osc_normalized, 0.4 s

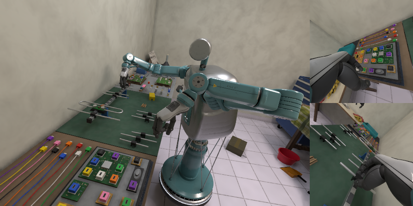R 612 -235 923, 0 1 -100, 25 97 1, 12, tips 15 33 124, 24 60 126, 6 60 125. L 385 471 1016, 0 0 -100, -86 -50 0, 21, tips 15 -22 124, 15 -72 125, 7 -43 74. Base. Camera 490 955 1376, -11 -89 -44, -99 5 14

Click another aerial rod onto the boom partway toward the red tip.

[0.080, -0.117, -0.100, -0.006, -0.001, 0.001, 1.00, -0.013, 0.005, -0.002, -0.001, -0.012, -0.006, 0.000, 0.000, 0.000, 0.000, 0.000, 0.000, 0.000, 0.000, 0.000, 0.57, 0.000, 0.000, 0.000, 0.000, 0.000, 0.000, 0.000, 0.000, 0.000, 0.000, 0.000, 0.000]
